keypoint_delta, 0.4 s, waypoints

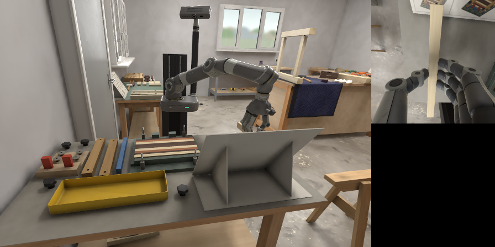R 359 399 888, -5 100 -1, -98 -5 -21, 16, tips 0 -21 175, 30 18 177, 0 18 178, -30 18 178. Base. Camera 1353, 1 37 93, 100 -3 0

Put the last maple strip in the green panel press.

R427463526485500499517502496t500524489i500487495m500486495r500486495 B500500500
